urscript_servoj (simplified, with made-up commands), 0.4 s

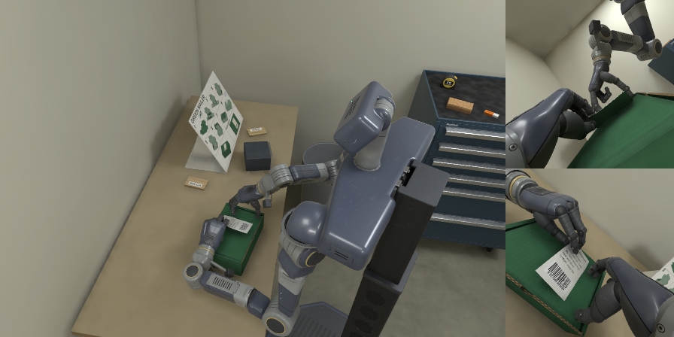R joints 38 36 -88 115 12 -83 41, 414 -22 92, 3 0 -100, 93 36 2, 73, tips 15 3 125, 24 90 125, 6 91 125, -9 40 66, -21 39 60. L joints 62 13 -56 76 109 -82 -106, 445 72 104, 32 -81 -49, -3 51 -86, 0, tips 14 -42 124, 23 -53 125, 4 -50 125, -10 -43 56, -22 -42 51. Torso joints 598. Base. Camera -141 816 1241, 39 -62 -68, -83 -55 2
right: servoj([0.6556, 0.6219, -1.5282, 2.0000, 0.2163, -1.4430, 0.7101])
right: rq_move(62)
right: set_thumb([0.015, 0.003, 0.125])
right: set_index([0.024, 0.090, 0.125])
right: set_middle([0.006, 0.091, 0.125])
right: set_ring([-0.009, 0.040, 0.066])
right: set_little([-0.021, 0.039, 0.060])
left: servoj([1.0821, 0.2216, -0.9850, 1.3345, 1.9041, -1.4383, -1.8421])
left: rq_move(255)
left: set_thumb([0.014, -0.042, 0.124])
left: set_index([0.023, -0.053, 0.125])
left: set_middle([0.004, -0.050, 0.125])
left: set_ring([-0.010, -0.043, 0.056])
left: set_little([-0.022, -0.042, 0.051])
set_torso([0.598])
set_base([0.000, 0.000, 0.0000])

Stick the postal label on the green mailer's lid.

right: servoj([0.5075, 0.6547, -1.4183, 1.9833, 0.2191, -1.5551, 0.8017])
right: rq_move(59)
right: set_middle([0.007, 0.093, 0.126])
right: set_little([-0.021, 0.040, 0.060])
left: servoj([1.0854, 0.2191, -0.9853, 1.3386, 1.9010, -1.4402, -1.8403])
left: set_thumb([0.014, -0.059, 0.117])
left: set_index([0.022, -0.045, 0.121])
left: set_middle([0.005, -0.041, 0.120])
left: set_ring([-0.010, -0.043, 0.055])
left: set_little([-0.021, -0.041, 0.052])
